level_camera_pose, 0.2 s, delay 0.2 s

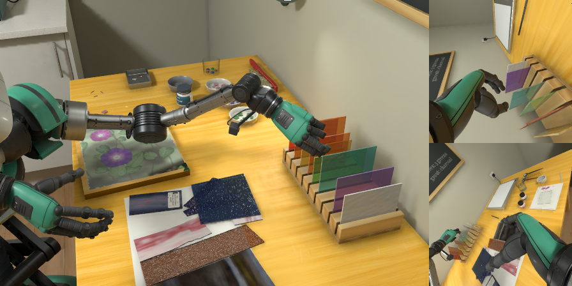R -238 541 620, 72 30 62, 57 24 -78, 96, tips 15 -12 123, 21 106 124, 4 106 125, -13 107 122, -28 104 102. L 239 618 879, 79 58 22, -27 0 96, 28, tips 15 -25 124, 24 -68 125, 6 -69 125, -10 -40 66, -21 -39 59. Camera 816, -1 57 82, 100 2 0
R441635405572530562557524422096t500500500i500500500m500500500r500500500l500500500 L560655470579558522473500596028t500500500i500500500m500500500r500500500l500500500

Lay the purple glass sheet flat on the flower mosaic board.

L560662449583551524472500596028
